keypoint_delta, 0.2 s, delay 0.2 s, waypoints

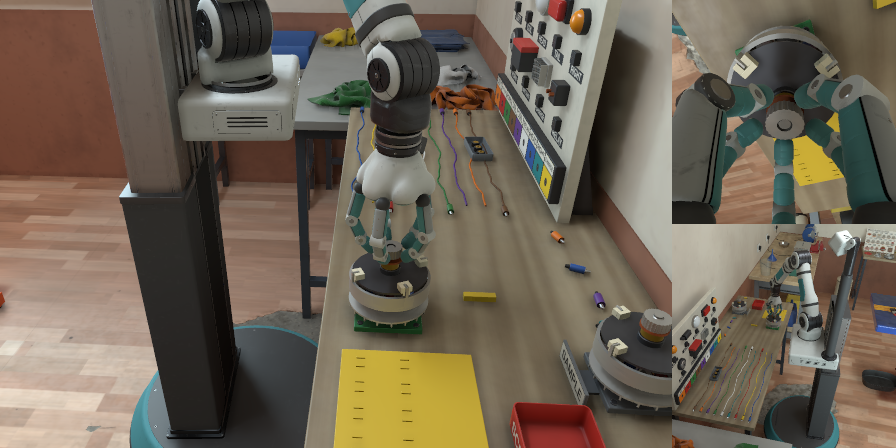R 78 444 690, -1 100 0, 20 0 -98, 39, tips 0 -27 147, 26 -8 146, 16 22 146, -16 22 146, -25 -9 146. Base. Camera 565, 0 51 86, 100 0 0

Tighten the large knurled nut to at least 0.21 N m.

R499500500479500485522500514i499500500m499499499r500499500l500500500 B500500500
